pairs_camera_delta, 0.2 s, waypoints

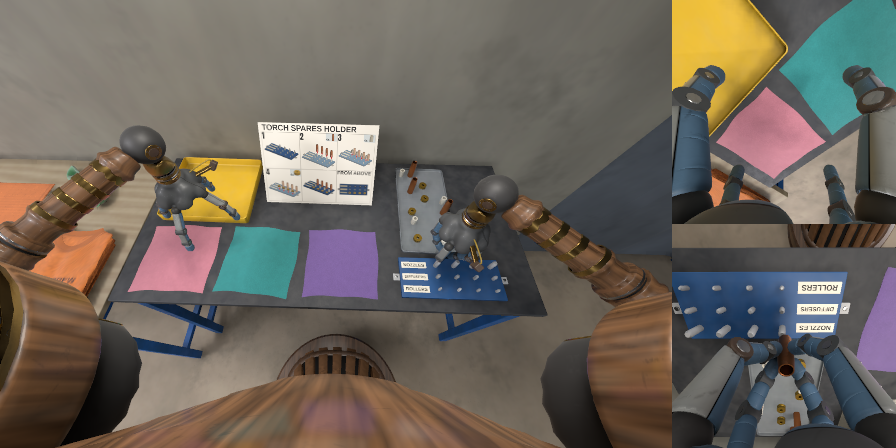R 338 82 789, 0 52 86, -68 -63 38, 17, tips 0 -17 179, 21 0 178, 0 19 179, -17 0 178. L -424 -28 809, 0 52 86, 100 3 -2, 195, tips 0 110 179, 110 0 179, 0 -110 179, -110 0 179. Base. Camera 848, 0 -51 -86

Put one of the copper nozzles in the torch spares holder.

R: position x=+3 y=+5 z=+9 grip=-15 thumb thumb_x=+0 thumb_y=+15 thumb_z=-8 index index_x=-22 index_y=+1 index_z=-13 middle middle_x=+1 middle_y=-23 middle_z=-13 ring ring_x=+20 ring_y=+0 ring_z=-12 | L: position x=+0 y=+0 z=+0 rotation rx=+0.1 ry=+0.0 rz=+0.0 | base forward=+0 left=+0 turn_left=+0.0
